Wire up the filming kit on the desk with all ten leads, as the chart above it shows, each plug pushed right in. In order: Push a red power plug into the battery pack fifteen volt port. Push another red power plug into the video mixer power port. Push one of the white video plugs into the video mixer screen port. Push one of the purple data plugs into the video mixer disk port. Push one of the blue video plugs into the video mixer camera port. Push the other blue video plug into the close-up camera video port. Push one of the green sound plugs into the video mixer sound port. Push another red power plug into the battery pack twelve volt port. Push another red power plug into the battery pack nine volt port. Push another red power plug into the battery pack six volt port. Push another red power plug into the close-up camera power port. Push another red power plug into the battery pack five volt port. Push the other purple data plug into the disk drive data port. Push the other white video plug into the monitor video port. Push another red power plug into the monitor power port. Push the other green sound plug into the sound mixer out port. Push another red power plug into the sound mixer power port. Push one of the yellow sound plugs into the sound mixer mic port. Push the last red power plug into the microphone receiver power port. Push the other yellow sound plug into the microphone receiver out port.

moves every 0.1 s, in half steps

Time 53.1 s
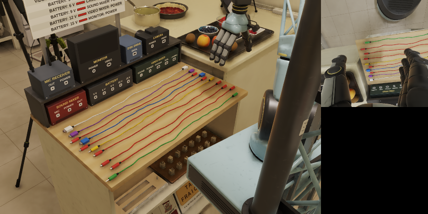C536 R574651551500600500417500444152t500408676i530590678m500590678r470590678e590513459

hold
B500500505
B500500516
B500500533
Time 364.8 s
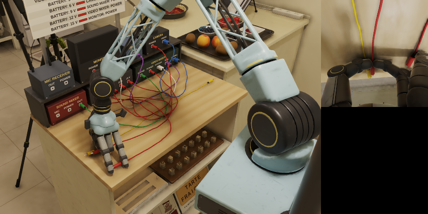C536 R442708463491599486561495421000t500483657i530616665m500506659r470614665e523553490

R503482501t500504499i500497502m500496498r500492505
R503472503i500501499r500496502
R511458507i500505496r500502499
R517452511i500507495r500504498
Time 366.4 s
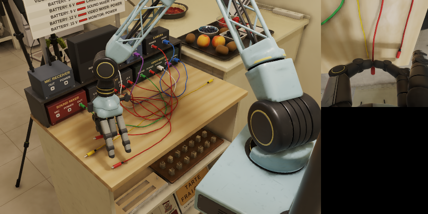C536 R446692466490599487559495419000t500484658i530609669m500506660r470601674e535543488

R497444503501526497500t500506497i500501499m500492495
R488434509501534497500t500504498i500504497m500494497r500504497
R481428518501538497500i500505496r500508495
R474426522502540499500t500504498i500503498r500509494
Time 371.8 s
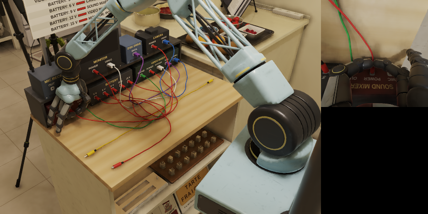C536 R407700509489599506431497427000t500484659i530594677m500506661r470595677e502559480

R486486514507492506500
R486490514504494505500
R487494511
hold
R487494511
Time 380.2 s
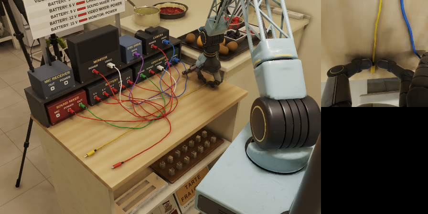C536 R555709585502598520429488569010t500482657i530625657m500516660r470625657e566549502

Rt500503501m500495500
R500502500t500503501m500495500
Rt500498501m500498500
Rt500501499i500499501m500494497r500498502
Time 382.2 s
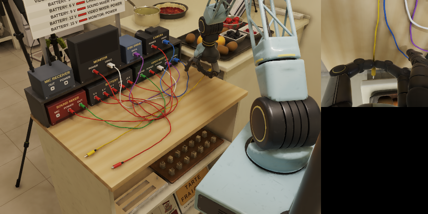C536 R552694581502598520429487569000t500487657i530595676m500508659r470599675e565539493

R499486492
R496470482500498500500
R492446471500494500500
R490430466500488500500
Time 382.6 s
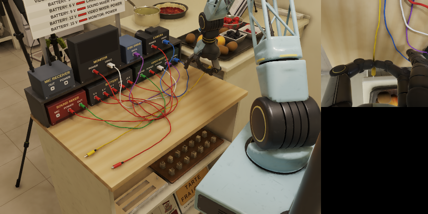C536 R551688578501598520427487568000t500487657i530595676m500508659r470599675e566535488

R483416459497482499500m500494497r500499500
R475410449497476499500t500504498m500493496
R463412441497472499500t500505497m500491495r500499500
R454420434496468499500t500506497m500490494r500497501
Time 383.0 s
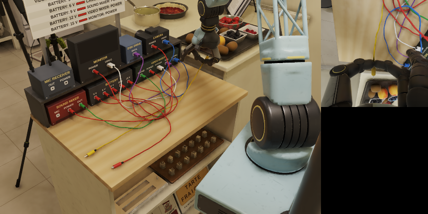C536 R545669566499598520416488553000t500487657i530595676m500508659r470597675e569523474

R445434431496464499500t500507496m500488493
R437450432496460499500t500508496m500487492
R430464430496460499500
R427476433493460498500
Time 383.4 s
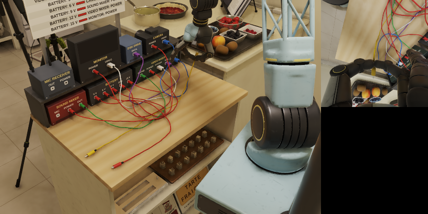C536 R534660554495598517406490532000t500487657i530595676m500508659r470595676e570516461

R423488436495462498500t500508496
R422496437495460498500
R420500440496460499500
R419504442496460499500
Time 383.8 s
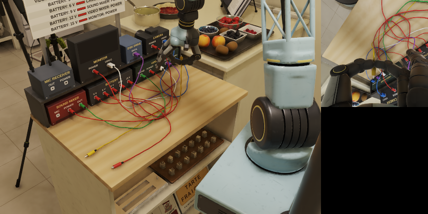C536 R516658539492599512400492501000t500487657i530595676m500508660r470595676e568513456

R417508443497462499500e489502504
R415506444497460499500
R414504444497460499500
R412502445497460497500
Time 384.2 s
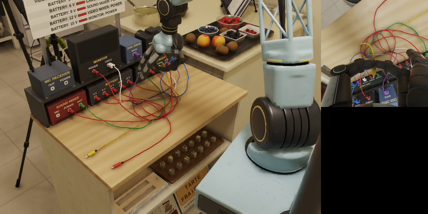C536 R499659527491599509404494473000t500487657i530595676m500508660r470595676e564514457

R408502446497462497500
R406500447499462498500
R404498448499462498500
R402496447499462498500
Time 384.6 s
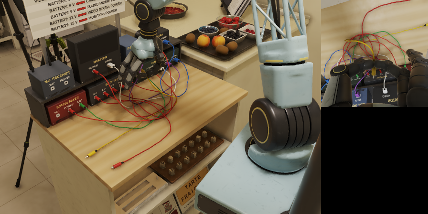C536 R483659517492599506413496451000t500487657i530595676m500508660r470595676e558515459

R398494448499464498500
R399494450499466498500
R397496450498476501500
R396500455498488501500
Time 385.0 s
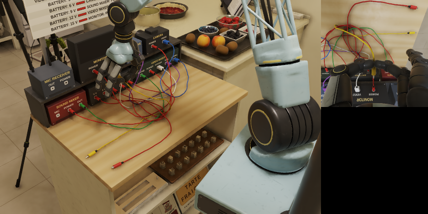C536 R459658505492600503427496432000t500487657i530595676m500508660r470595676e549519461

R395506457t500507496i500499501m500488493
R395514457t500504498m500492496r500499501
R396524461m500493497
R400534464m500492496
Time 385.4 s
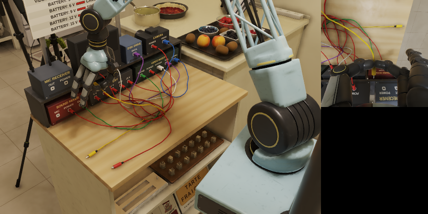C536 R438662497492600503427496431000t500487657i530594677m500508660r470594677e535525464

R404548469t500506497m500490494
R408560474m500489494r500500499
R414570480t500507496m500488493
R420578485t500508496m500486492e423564522
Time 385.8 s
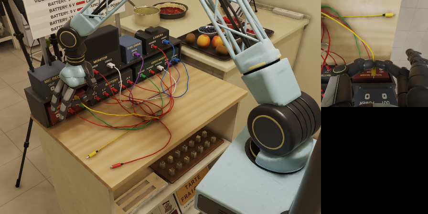C536 R421672492492600503427496431000t500487658i530594677m500508660r470593677e518536468

R433588492t500509495m500486491e427568522
R444594499e434570522
R458590507m500485491e443564519
R467578510e455556516
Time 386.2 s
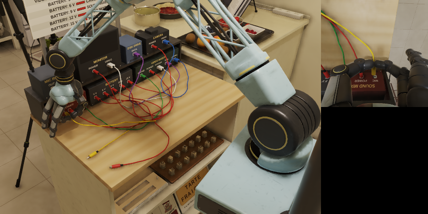C536 R408693491493600502427496432000t500487658i530594677m500508660r470594676e504550472

R479558512503498503500e469542514
R485542512
R493526509501500502500
R496518506t500508496m500487492
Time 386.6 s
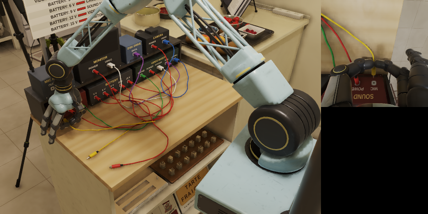C536 R405701493492600503428496431000t500487658i530594677m500508661r470594676e499557475

R498508505t500505497m500491495r500500501
Rt500505498m500493496
hold
R500500500
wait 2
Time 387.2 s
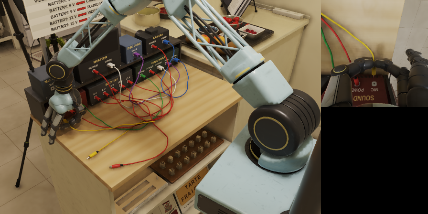C536 R405702493492600503428496431000t500487658i530594677m500508661r470594677e498558475

R494500507
R487498511
R482500515
R484500514
